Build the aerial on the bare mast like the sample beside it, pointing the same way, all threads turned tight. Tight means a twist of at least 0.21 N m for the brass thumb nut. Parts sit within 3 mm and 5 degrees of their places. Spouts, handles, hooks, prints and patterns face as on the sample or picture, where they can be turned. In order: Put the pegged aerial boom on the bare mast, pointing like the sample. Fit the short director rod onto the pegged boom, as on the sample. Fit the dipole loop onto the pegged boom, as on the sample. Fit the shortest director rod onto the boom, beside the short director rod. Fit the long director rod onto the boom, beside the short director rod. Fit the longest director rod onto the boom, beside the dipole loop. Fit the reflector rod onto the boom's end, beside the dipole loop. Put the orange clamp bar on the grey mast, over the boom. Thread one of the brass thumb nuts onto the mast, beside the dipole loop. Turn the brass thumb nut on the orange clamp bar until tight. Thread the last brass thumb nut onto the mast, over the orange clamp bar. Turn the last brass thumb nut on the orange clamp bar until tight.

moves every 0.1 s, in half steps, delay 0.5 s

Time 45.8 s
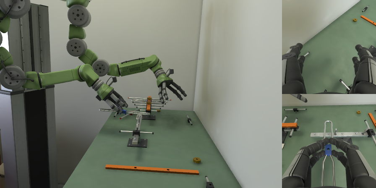C512 R480575521576565495494499400000t518494646i518507646m482513647r482483647e366536485 L547567552546571446423500436126t518574647i518426647m482426647r482574647e442532580

R512498498
R527500496500500498500
R541500497501500496500
R551502496501500496500
R556502495501500496500
R554504495501500496500
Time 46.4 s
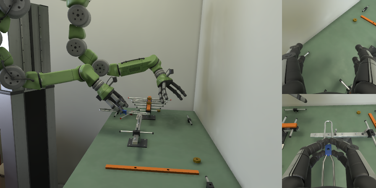C512 R481575521576565495494499400000t518494646i518507646m482513647r482483647e367536485 L547567552546571446423500436126t518574647i518426647m482426647r482574647e442532580

R545510495501498496500
R529514497
R512514498
R502514498
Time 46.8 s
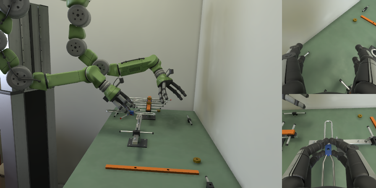C512 R491575521577563495494500400000t518494646i518507646m482513647r482483647e372536488 L547567552546571446423500436126t518574647i518426647m482426647r482574647e442532580

R498516500
R498514500
R496514499
R496512499
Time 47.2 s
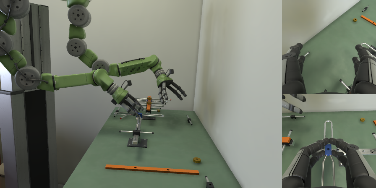C512 R500578520579562496495500400000t518494646i518507646m482513647r482483647e380537491 L547567552546571446423500436126t518574647i518426647m482426647r482574647e442532580

R498510500
R498506500
hold
hold
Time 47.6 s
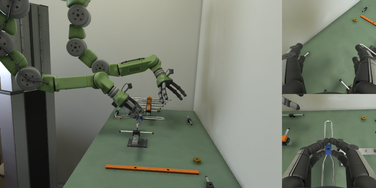C512 R500581520579562496495500400000t518494646i518507646m482513647r482483647e380538492 L547567552546571446423500436126t518574647i518426647m482426647r482574647e442532580

hold
hold
Rt500501499i500498498m500495497
Rt500495500i500504500m500500499r500502499
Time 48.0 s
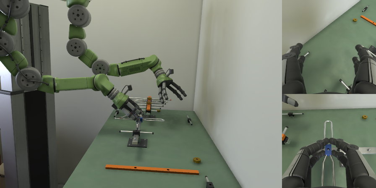C512 R500583520579562496495500400000t518494646i518507646m482513647r482483647e380538492 L547567552546571446423500436126t518574647i518426647m482426647r482574647e442532580

Rt500488500i500511500m500506499r500498499
Rt500486501i500513501m500508500r500496500
Rm500507500
Rt500496500m500504500
hold
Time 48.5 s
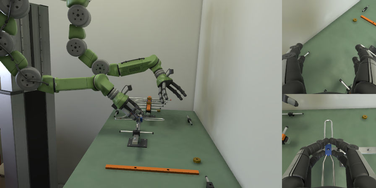C512 R500583520579562496495500400000t518493646i518507646m482513647r482483647e380538492 L547567552546571446423500436126t518574647i518426647m482426647r482574647e442532580

hold
R498494500
R496486499
R492476499
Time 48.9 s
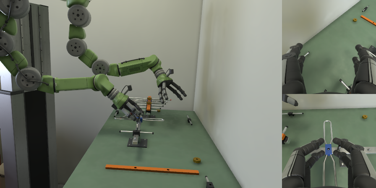C512 R500584520579562496495500400023t518480647i518519647m482520646r482480646e380538492 L547567552546571446423500436126t518574647i518426647m482426647r482574647e442532580

R490464498
R490452500t500498500i500502500m500501500r500499500
R492448501
R496452499r500499500
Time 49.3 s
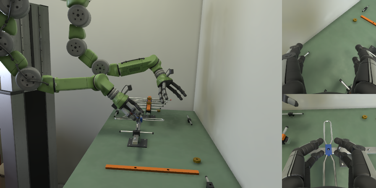C512 R500583520579562496495500400026t518479646i518521647m482521646r482479646e380538492 L547567552546571446423500436126t518574647i518426647m482426647r482574647e442532580

R500466498r500499500
R502478498
hold
hold
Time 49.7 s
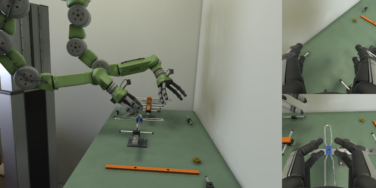C512 R499575520579562496495500400028t518478646i518522647m482522646r482479647e379537491 L547567552546571446423500436126t518574647i518426647m482426647r482574647e442532580

hold
B501499501
B504494505
B508486512
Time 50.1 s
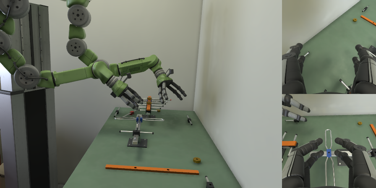C512 R499568520579562496495500400029t518477646i518523647m482522646r482478647e379535491 L547567552546571446423500436126t518574647i518426647m482426647r482574647e442532580

B513478519
B518471525
B523464530
B526458535
B529454540
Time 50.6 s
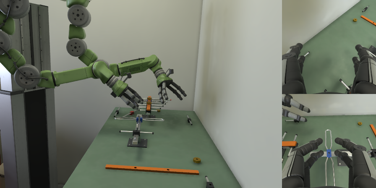C512 R499568520579562497496500400029t518477646i518523647m482522646r482477647e380535488 L547567553546570446424500435126t518574647i518426647m482426647r482574647e442532578

B533450545
B536446548
B537443550
B538442551
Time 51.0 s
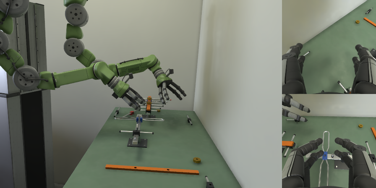C512 R502568515579562502503500400029t518477646i518523647m482522646r482477647e385535477 L548567551550570449429500430126t518574647i518426647m482426647r482574647e441532570

B538442551
B538442551
B538443550
B536445548
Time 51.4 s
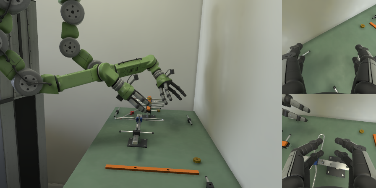C512 R510568506578562514518500402029t518477646i518523647m482522646r482477647e402535447 L549567548557570457440500420126t518574647i518426647m482426647r482574647e441532548

B533448545
L498498500 B530453542
B527458537
B524463532
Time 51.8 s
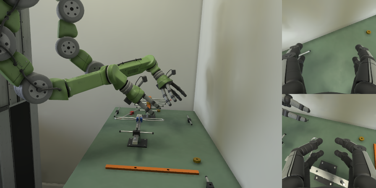C512 R518568497575562524531500405029t518477646i518523647m482522646r482477647e416535428 L551567545562571466451500413126t518574647i518426647m482426647r482574647e443532533

B519469526
B514476521
B510484514
B506491508
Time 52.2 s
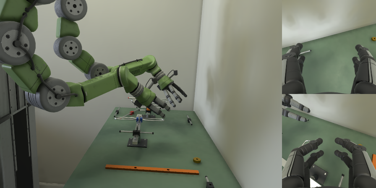C512 R527568491571562535544500410029t518477646i518523647m482522646r482477647e436535408 L554567542566571474464500407126t518574647i518426647m482426647r482574647e448532516

hold
hold
hold
hold
